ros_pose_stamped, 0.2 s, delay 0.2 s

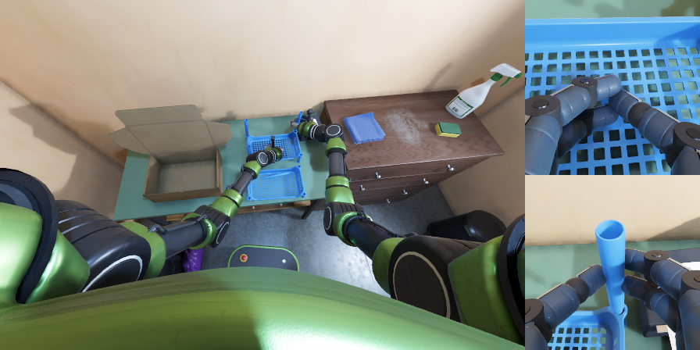R 757 -127 933, 85 22 -48, 25 -97 -1, 8, tips 0 -12 145, 12 13 146, -12 13 146. L 673 -10 805, 75 3 -66, 3 -100 0, 0, tips 0 6 144, 12 -2 146, -12 -2 142. Base. Camera 93 4 1661, 44 3 -90, 7 -100 0
right_pose: {position: {x: 0.7569, y: -0.1268, z: 0.9334}, orientation: {x: -0.854, y: -0.107, z: -0.505, w: 0.068}}
right_gripper: {position: 0.0083}
right_thumb: {thumb_x: 0.0000, thumb_y: -0.0123, thumb_z: 0.1446}
right_index: {index_x: 0.0115, index_y: 0.0131, index_z: 0.1464}
right_middle: {middle_x: -0.0115, middle_y: 0.0131, middle_z: 0.1462}
left_pose: {position: {x: 0.6731, y: -0.0099, z: 0.8050}, orientation: {x: -0.911, y: -0.016, z: -0.411, w: 0.007}}
left_gripper: {position: 0.0000}
left_thumb: {thumb_x: 0.0000, thumb_y: 0.0061, thumb_z: 0.1438}
left_index: {index_x: 0.0115, index_y: -0.0024, index_z: 0.1461}
left_middle: {middle_x: -0.0115, middle_y: -0.0018, middle_z: 0.1423}
base: {forward: 0.0000, left: 0.0000, turn_left: 0.000}

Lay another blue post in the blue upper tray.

right_pose: {position: {x: 0.6422, y: -0.1461, z: 0.9395}, orientation: {x: -0.902, y: 0.020, z: -0.419, w: 0.101}}
right_gripper: {position: 0.0000}
right_thumb: {thumb_x: 0.0000, thumb_y: 0.0107, thumb_z: 0.1328}
right_index: {index_x: 0.0115, index_y: -0.0041, index_z: 0.1387}
right_middle: {middle_x: -0.0115, middle_y: -0.0041, middle_z: 0.1386}
left_pose: {position: {x: 0.6695, y: -0.0097, z: 0.7953}, orientation: {x: -0.914, y: -0.014, z: -0.405, w: 0.007}}
left_thumb: {thumb_x: 0.0000, thumb_y: 0.0058, thumb_z: 0.1432}
left_index: {index_x: 0.0115, index_y: -0.0018, index_z: 0.1455}
left_middle: {middle_x: -0.0115, middle_y: -0.0061, middle_z: 0.1460}
base: {forward: 0.0001, left: 0.0000, turn_left: 0.000}
